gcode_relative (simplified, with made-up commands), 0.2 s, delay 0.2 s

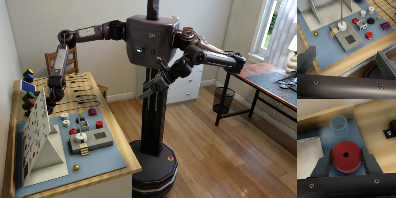R 542 -530 51, 37 -59 -72, -84 -54 0, 51. L 492 127 364, 17 -75 -63, -98 -19 -4, 110. Base. Camera 1403 462 879, -82 -28 -50, -35 94 5

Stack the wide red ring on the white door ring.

T1 G91 G1 X-19.9 Y23.9 Z17.5 A0.1 B0.1 C7.4 S41.0
T2 G91 G1 X-0.4 Y0.1 Z0.2
